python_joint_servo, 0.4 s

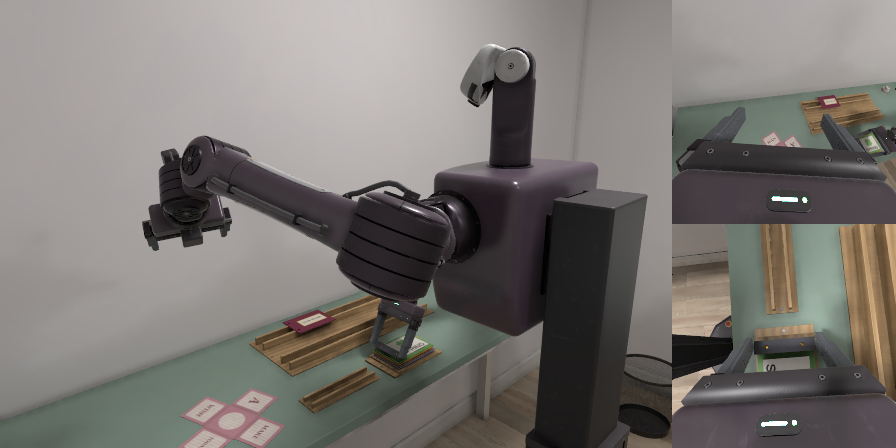R joints 61 40 -86 116 -57 -16 -116, 348 16 51, 0 48 -87, 100 0 0, 90. L joints 70 132 -55 120 -38 37 -82, 400 472 420, 78 -29 -56, -30 -95 8, 110. Torso joints 791. Base. Camera -410 780 648, 76 -61 -25, -63 -77 -3
right.servo_j([1.056, 0.696, -1.504, 2.033, -0.990, -0.287, -2.024])
right.gripper.move(0.090)
left.servo_j([1.230, 2.301, -0.960, 2.093, -0.670, 0.638, -1.437])
left.gripper.move(0.110)
torso.move(0.791)
base.move(0.000, 0.000, 0.000)

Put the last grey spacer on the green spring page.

right.servo_j([1.043, 0.701, -1.513, 2.021, -0.972, -0.291, -2.049])
right.gripper.move(0.086)
